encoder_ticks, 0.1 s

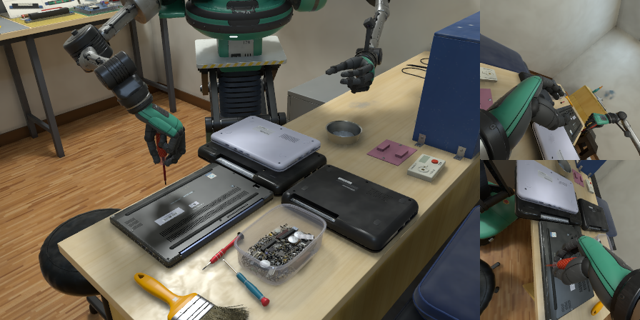R joints 57 46 -45 85 85 -86 -67, 527 -230 95, 7 -17 -98, -5 98 -17, 9, tips 15 33 124, 24 59 125, 5 56 125, -10 43 56, -22 42 51. L joints -66 59 31 138 41 22 95, 363 211 207, 37 -93 -2, -93 -36 -3, 42, tips 15 -18 124, 23 -75 126, 6 -75 125, -10 -40 66, -21 -39 60. Torso joints 228. Base. Camera 1373 -137 584, -85 8 -51, 11 99 -2
2695,2571,1541,3018,3016,1071,1281,9,15,33,124,24,59,125,5,56,125,-10,43,56,-22,42,51,1295,2714,2405,3614,2515,2300,3126,42,15,-18,124,23,-75,126,6,-75,125,-10,-40,66,-21,-39,60,228,0,0,2048

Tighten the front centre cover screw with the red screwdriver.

2761,2507,1499,2913,3043,935,989,1,17,49,119,22,49,122,6,53,124,-10,44,56,-21,42,50,1294,2714,2405,3613,2515,2301,3127,42,15,-18,125,23,-75,126,6,-75,125,-10,-41,66,-21,-39,60,228,0,0,2048
